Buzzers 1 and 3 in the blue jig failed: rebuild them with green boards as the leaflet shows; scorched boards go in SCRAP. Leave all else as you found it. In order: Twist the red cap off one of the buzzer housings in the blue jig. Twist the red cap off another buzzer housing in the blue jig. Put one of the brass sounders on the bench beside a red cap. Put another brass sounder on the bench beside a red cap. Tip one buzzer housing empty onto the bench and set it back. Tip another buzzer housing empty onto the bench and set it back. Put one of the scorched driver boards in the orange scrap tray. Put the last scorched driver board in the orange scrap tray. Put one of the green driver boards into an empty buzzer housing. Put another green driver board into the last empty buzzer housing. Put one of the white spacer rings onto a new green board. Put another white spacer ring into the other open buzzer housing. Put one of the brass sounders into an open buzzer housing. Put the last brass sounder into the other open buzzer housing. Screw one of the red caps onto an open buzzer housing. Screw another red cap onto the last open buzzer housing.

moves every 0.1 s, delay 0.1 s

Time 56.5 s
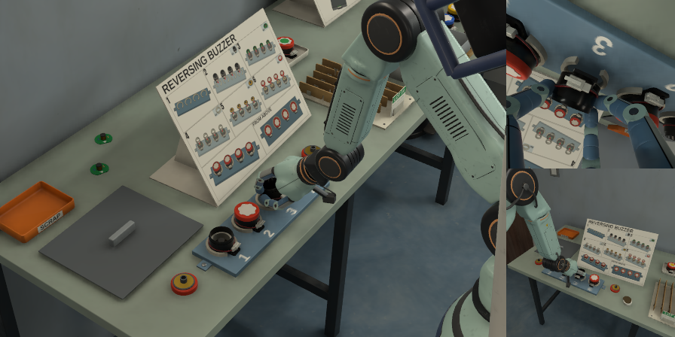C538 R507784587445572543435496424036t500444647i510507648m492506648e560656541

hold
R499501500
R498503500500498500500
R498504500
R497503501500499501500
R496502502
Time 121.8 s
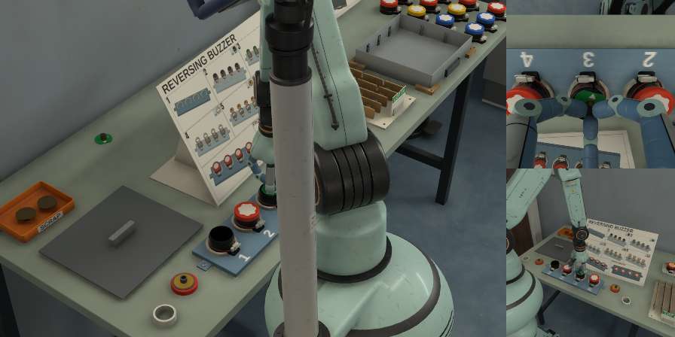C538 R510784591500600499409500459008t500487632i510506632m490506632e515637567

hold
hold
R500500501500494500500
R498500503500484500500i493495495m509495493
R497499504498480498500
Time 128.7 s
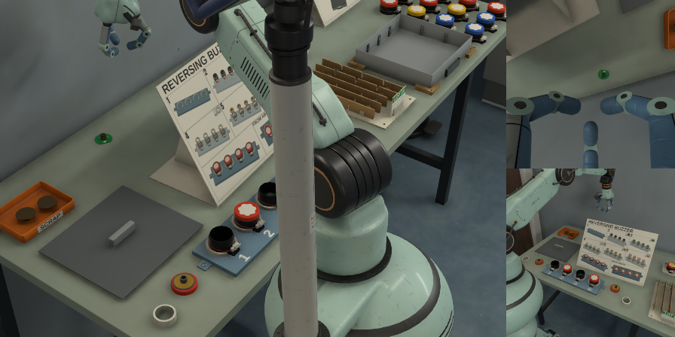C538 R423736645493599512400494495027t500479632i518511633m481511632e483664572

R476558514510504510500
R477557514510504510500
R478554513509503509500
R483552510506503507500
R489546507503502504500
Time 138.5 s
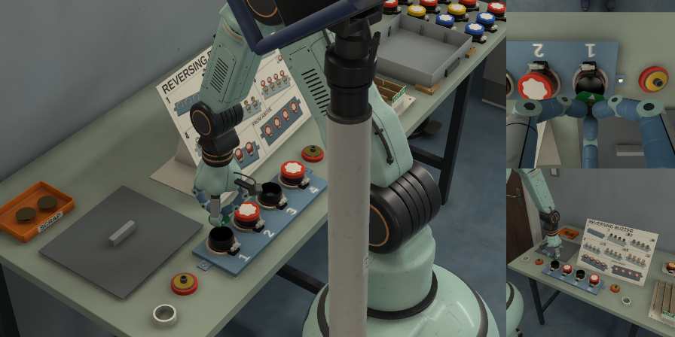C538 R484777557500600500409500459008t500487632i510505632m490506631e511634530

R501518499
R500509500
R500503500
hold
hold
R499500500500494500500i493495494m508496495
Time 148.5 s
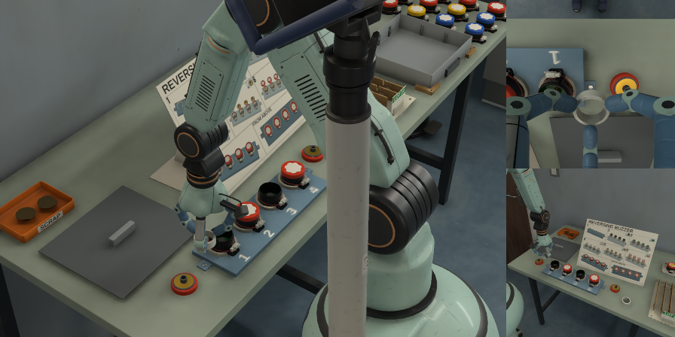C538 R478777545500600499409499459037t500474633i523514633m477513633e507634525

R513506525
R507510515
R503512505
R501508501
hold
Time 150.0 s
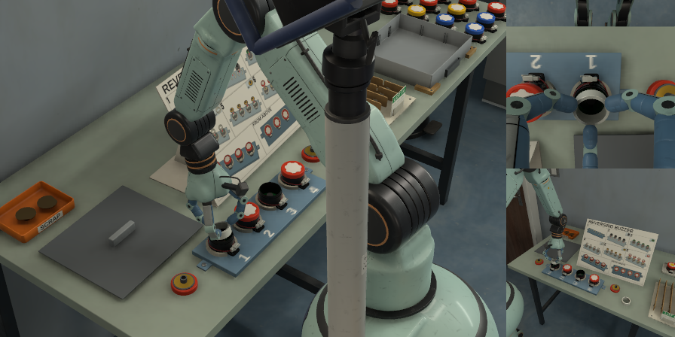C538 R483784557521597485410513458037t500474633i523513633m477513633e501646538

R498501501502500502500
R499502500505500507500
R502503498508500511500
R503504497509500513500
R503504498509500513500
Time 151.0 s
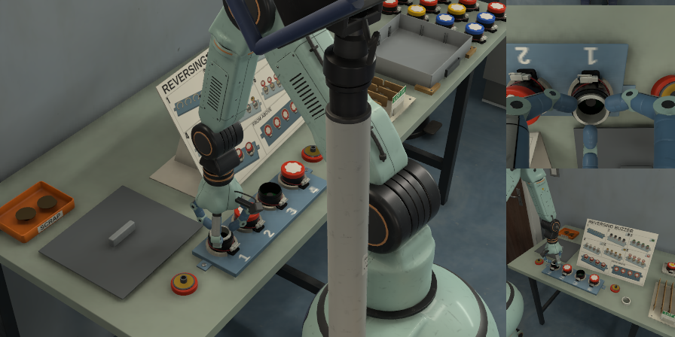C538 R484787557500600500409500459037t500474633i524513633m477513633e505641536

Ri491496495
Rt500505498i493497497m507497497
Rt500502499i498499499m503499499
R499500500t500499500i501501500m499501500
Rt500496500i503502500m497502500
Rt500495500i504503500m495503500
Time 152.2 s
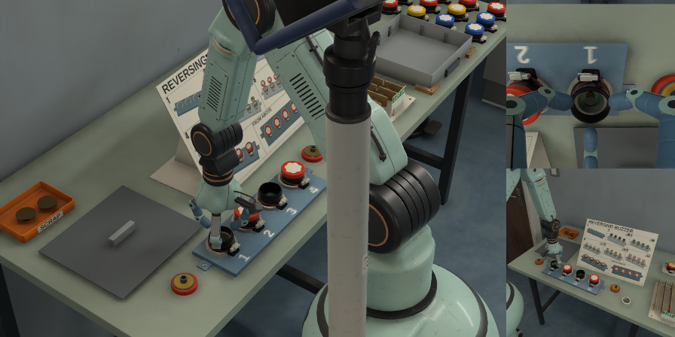C538 R484787557500600500409500459048t500469633i527516633m472516633e505641536

R505472505
R518475520
R531487537
R538495547
R541499550
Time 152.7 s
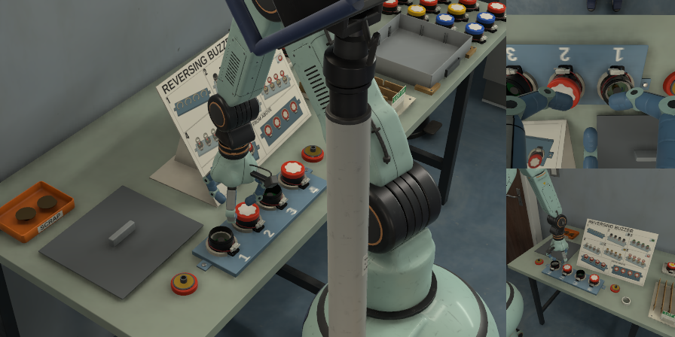C538 R493777568500600500409500459048t500469633i528516633m472516633e514635536

R543500551
R542500549
R542500550
R542500551
R541500549
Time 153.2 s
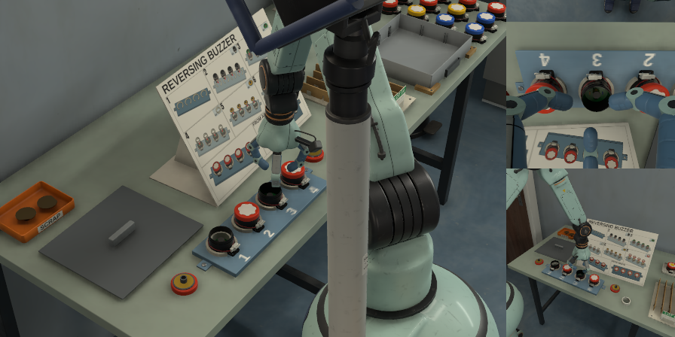C538 R515777596499600500409499459048t500469633i528516633m472516633e528639549

R541500550
R541500550
R542501550
R542500550
R539500547500500500500
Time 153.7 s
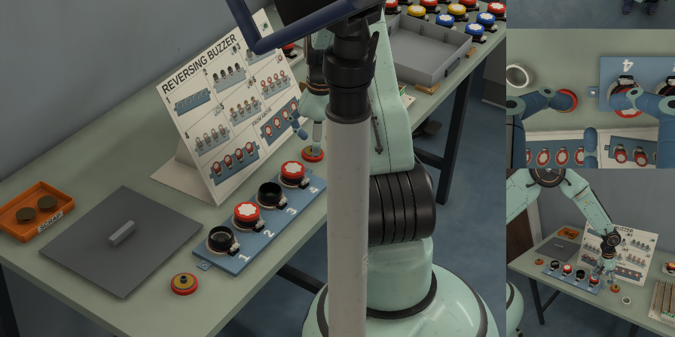C538 R538777623499600500409499459048t500469633i528516633m472516633e540649562

R535500542
R531501537
R525506530
R518512522
R509516513
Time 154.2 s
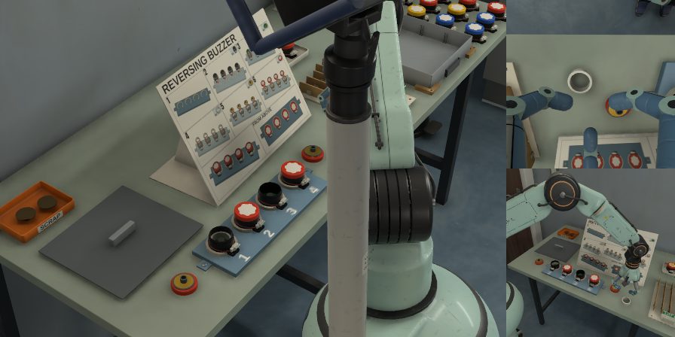C538 R555779645499600499409499459048t500469633i528516633m472516633e552665574

R503516505
R500510501
hold
hold
hold
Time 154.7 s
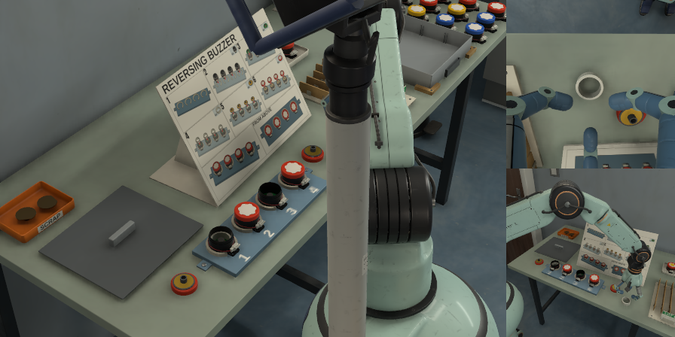C538 R556784646499600500409499459048t500469633i528516633m472516633e553669576

R503510498500501499500
R505519497
R505522498
R504519499
R502516499
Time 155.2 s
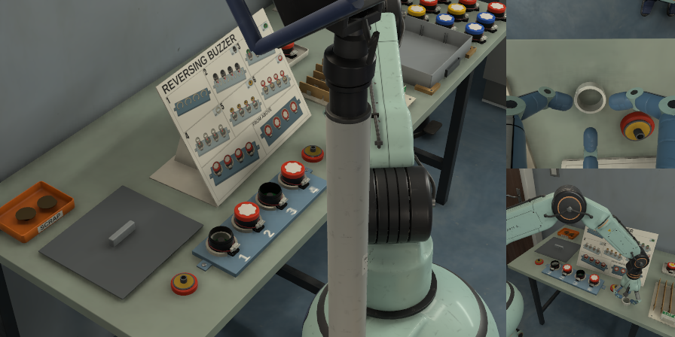C538 R558791645500600499409500459048t500469633i528516633m472516633e553672578

R500511499
R500506500
hold
R500500500
hold
Rt500505500i495498500m505497500
Rt500509500m509495500
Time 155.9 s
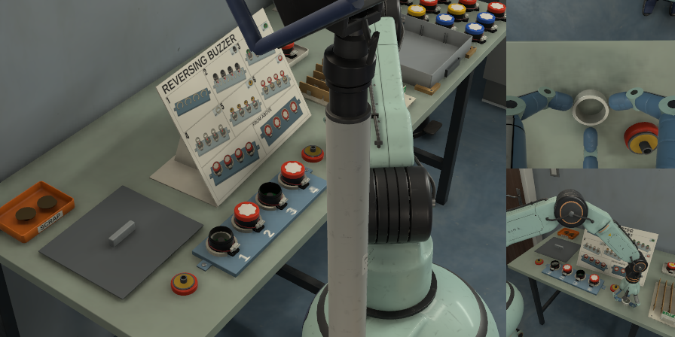C538 R558795645500600500409500459048t500469633i528516633m472516633e553676579

R499501500i496497500m505497500
Ri496497500m505497500
Rt500501498i497498498m503498498
Rt500503497i494496496m505497496
Rt500504497m506497496
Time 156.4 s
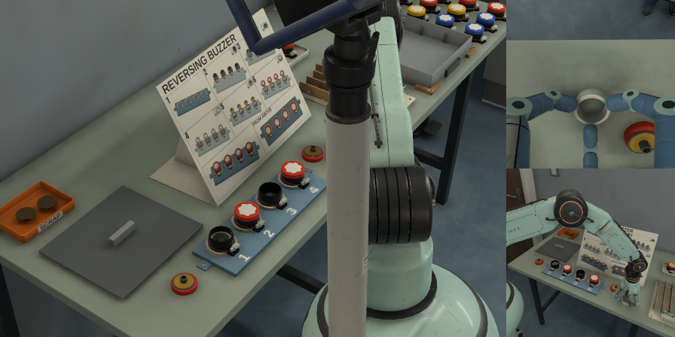C538 R558795645500600500409500459037t500474633i524514633m477513633e553675579

Ri493496497
hold
R500498500
R500485500
R498470498
R491462490
R482462481
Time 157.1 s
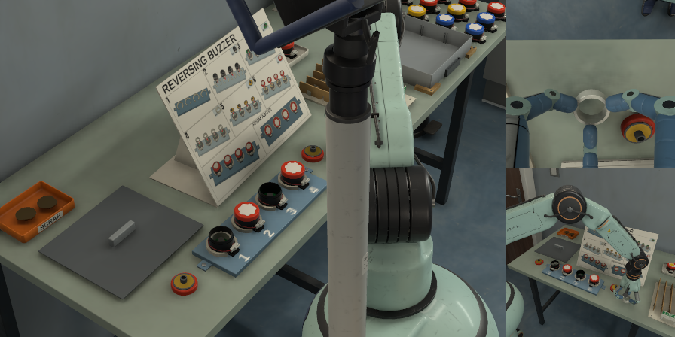C538 R558789645500600500409500460037t500474633i524514633m477513633e553671577

R473473472
R466487465500500500500t500506497i492496496m508496496
R463496462
R462499461i491495495m509496496
R464501461
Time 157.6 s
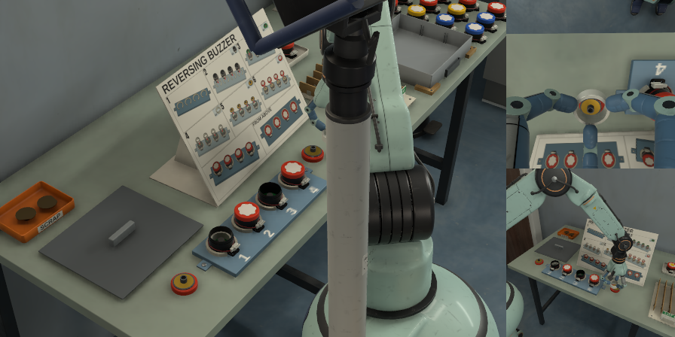C538 R541777627500600501408501460037t500474633i524514633m477513633e542650564

R464501461
R463500462
R463500462
R465500463
R467500465
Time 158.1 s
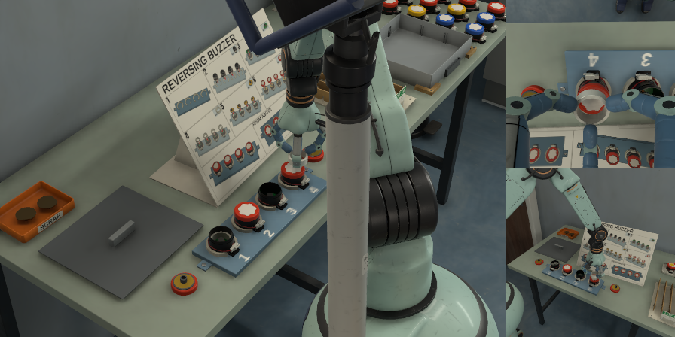C538 R523777607501600501408501460037t500474633i524514633m477513633e533644556

R473502471
R478505477500499501500
R487510487
R494513495
R498510499
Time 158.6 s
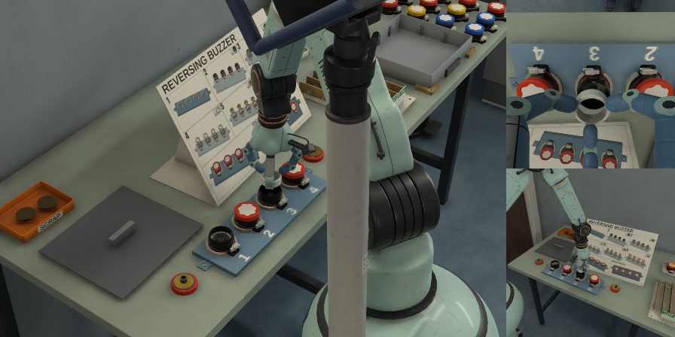C538 R510779593500600501409501459037t500474633i524514633m477513633e525641550

hold
hold
hold
R500500500497500497500
R500501500493500491500
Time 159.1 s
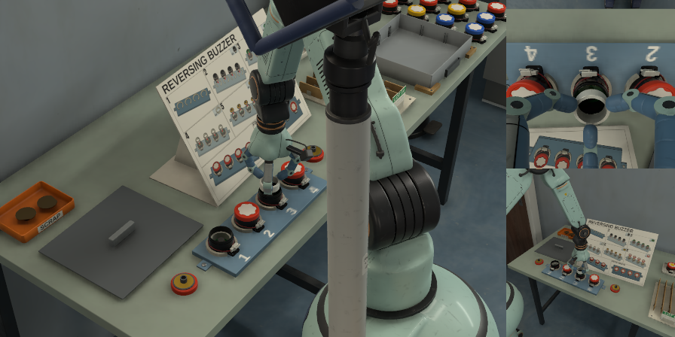C538 R509782593501600500409501459037t500474633i524514633m477513633e524643552

R500502501490500487500
R499503502490500486500
R498503502493500488500
R499504501496500494500
R499503501499500499500
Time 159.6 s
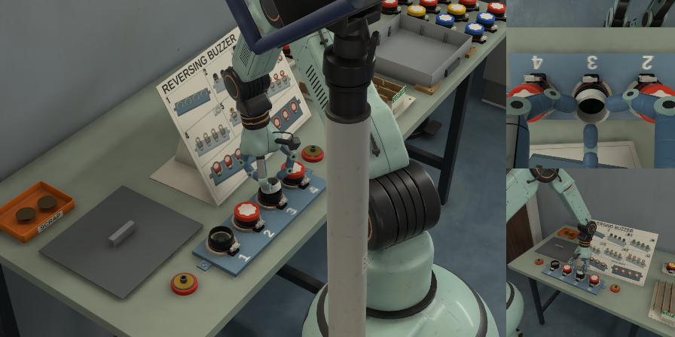C538 R509783593521597485410513458037t500474633i524514633m477513633e518650556

R499501502501500501500
R498501501503500504500
R500503498506500509500
R502504497509500513500
R503504497509500514500
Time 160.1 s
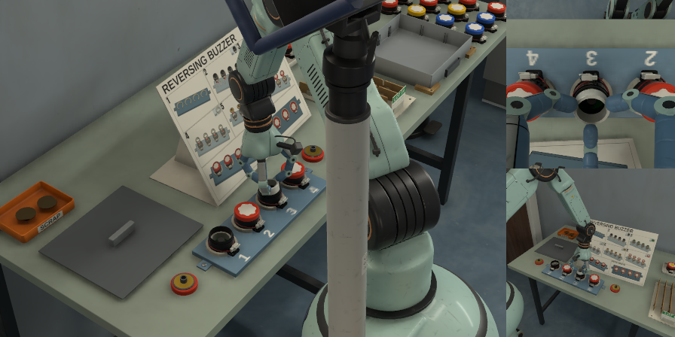C538 R509785593512599491409508459037t500474633i524514633m477513633e519650556

R503504499507500510500
R502503500504500505500
R500502500
hold
hold
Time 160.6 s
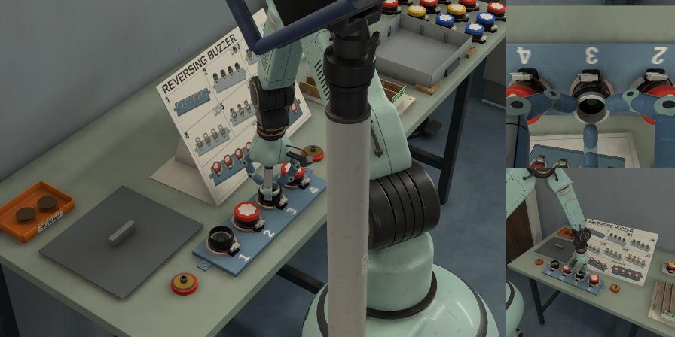C538 R509786593500600500409500459037t500474633i524514633m477513633e523646554

hold
Rt500503499i495497498m504497498
Rt500500499i499500500m501500500
Rt500498500i502501500m498501500
Rt500495500i504502500m496503500
Rm495503500
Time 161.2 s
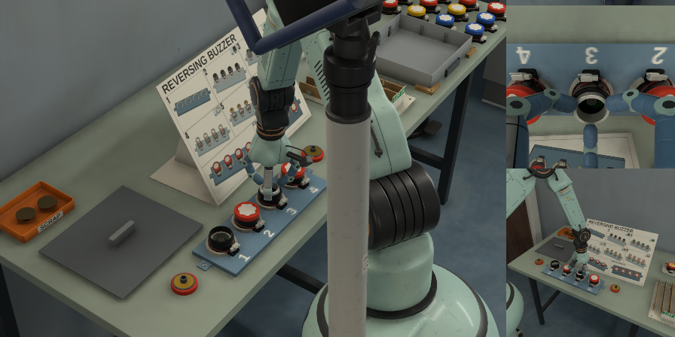C538 R509786593500600500409500459038t500474632i524514633m477513633e523646554

Rt500496500
hold
hold
hold
hold
R501485501t500511500i490494500m510494500
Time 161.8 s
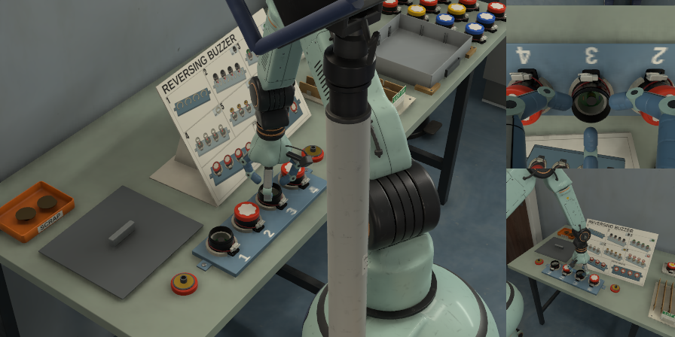C538 R509786593500600500409500459048t500468633i528516633m472516633e523646554

R504472506
R513476521t500506500i494496500m505497499
R522488537t500504500i496498499m504498499
R527496546t500500499i497498498m504498498
R528499548t500506496i490495494m510494494
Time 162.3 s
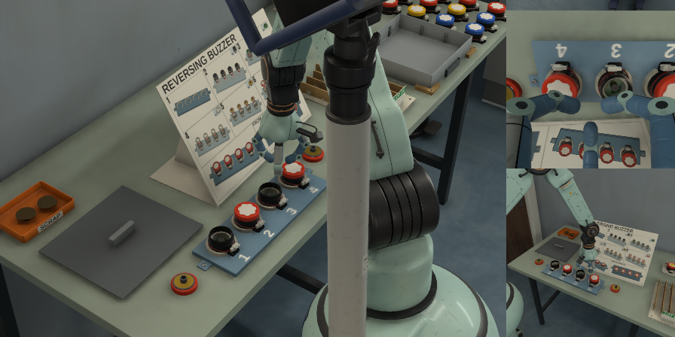C538 R516777604500600500409500459027t500479633i519511633m481511633e528643554

R527500547t500501499i497498499m503498499
R528500547t500506498i492496496m507496496
R527500545t500499502i504502503m496503503
R525502542t500498502
R519508533
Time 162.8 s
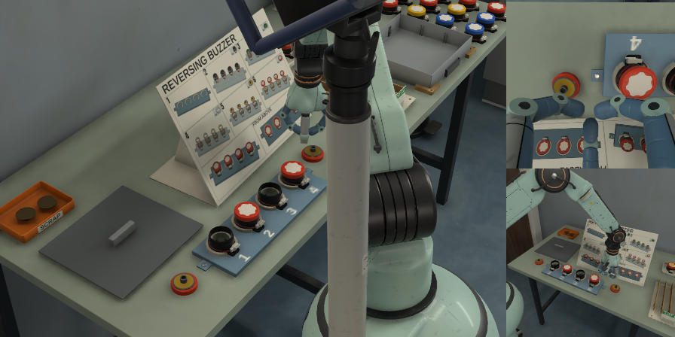C538 R530777630500600499409499459016t500482631i513507630m487508630e537653565

R513515523
R507518512i501501501m499500501
R502517505
R500510501
hold
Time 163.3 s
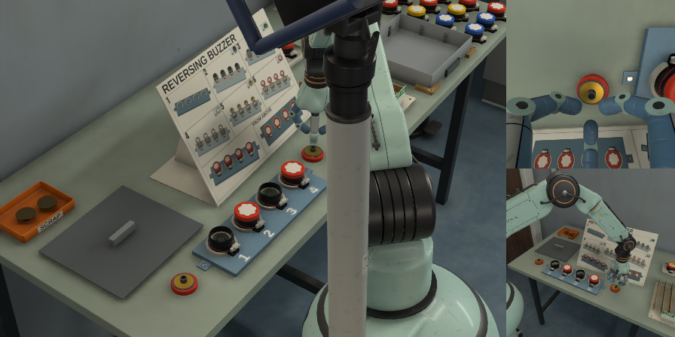C538 R535785638500600499409500459024t500480633i517510633m483510633e541664573

hold
R499511499
R498522499501501500500
R499522500
R500516499
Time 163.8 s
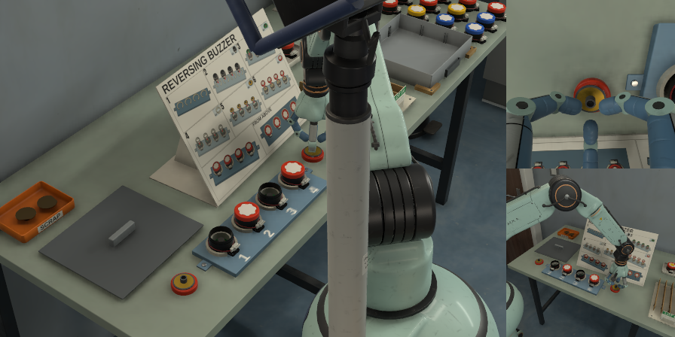C538 R535792638500600500409500460024t500480633i517510633m483510633e540669575

R500508500
R500503500
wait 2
R500500499t500505500i496497500m504497500
R500501499
Rt500505500i495497500m505497500
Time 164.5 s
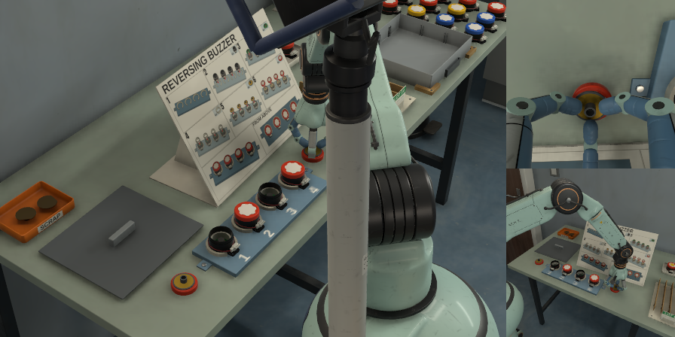C538 R535794638500600501409500460022t500481633i516509633m484509633e540670575

Rt500504500i495498500m505498500
Rt500504500
Rt500503497i494497495m506497495
Rt500508493i487492488m513492488
Rt500510492i485491486m515491486
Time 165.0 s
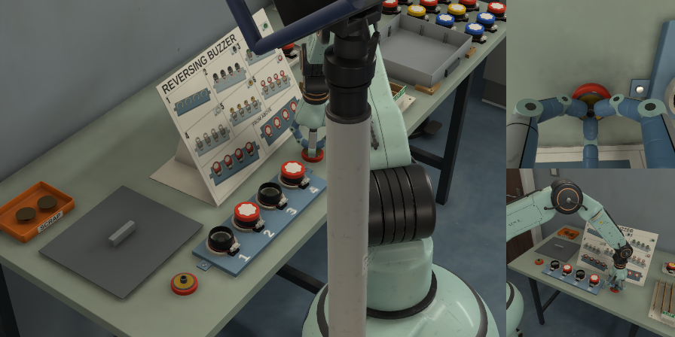C538 R535794638500600501409500460010t500487633i511507633m489507633e540670575

Rt500509494i486492489m513492489
Rm514492489
R500497500t500509494
R500486500
R499474498
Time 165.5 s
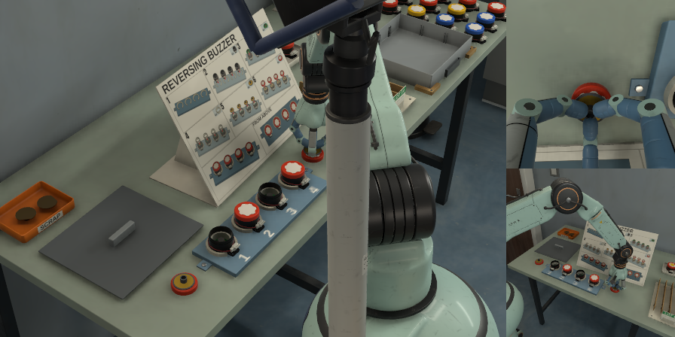C538 R535793638500600501409500460009t500487631i511506632m489506631e540670575

R495465490
R490464481
R483474470
R478488462
R475496458499499500500
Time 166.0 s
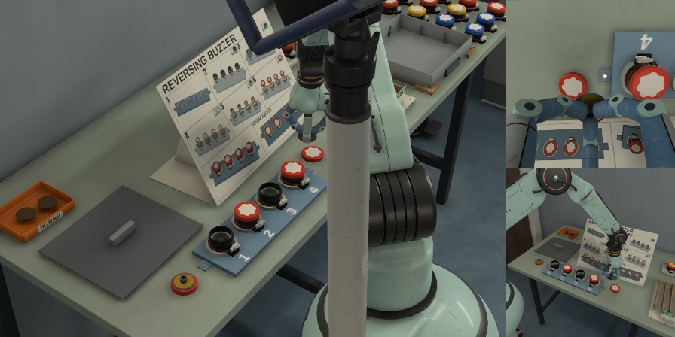C538 R530778628500600501408500460009t500487631i511506632m489506631e538655567

R474499457
R475500458
R476500458499500500500m513493490
R477500460
R479501464
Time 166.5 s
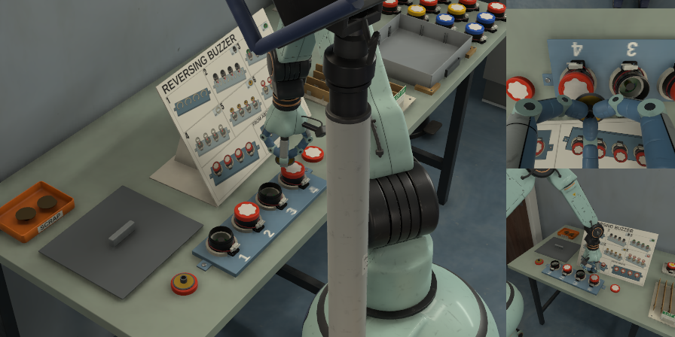C538 R516777604500600501409501459009t500487631i511506632m489506631e530644556

R484505471
R488509479
R492513488
R497514495
R499509500
